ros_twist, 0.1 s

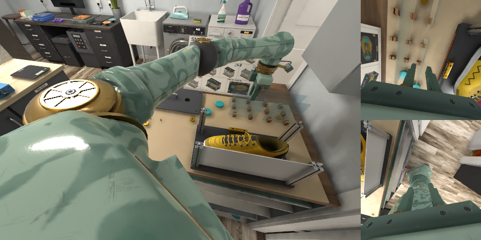R 262 -122 1187, 0 0 -100, -17 -99 0, 38. L 630 300 1013, 0 0 -100, -71 -70 0, 26. Base. Head 57 49. Camera 94 65 1412, 35 55 -76, 84 -54 0

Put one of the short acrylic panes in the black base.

right_twist: {linear: {x: 0.000, y: 0.000, z: 0.000}, angular: {x: 0.00, y: 0.00, z: 0.00}}
right_gripper: {position: 0.038}
left_twist: {linear: {x: 0.000, y: -0.002, z: -0.106}, angular: {x: 0.00, y: 0.00, z: 0.00}}
left_gripper: {position: 0.026}
cmd_vel: {linear: {x: 0.000, y: 0.000}, angular: {z: 0.00}}
head: {pan: 0.00, tilt: 0.00}
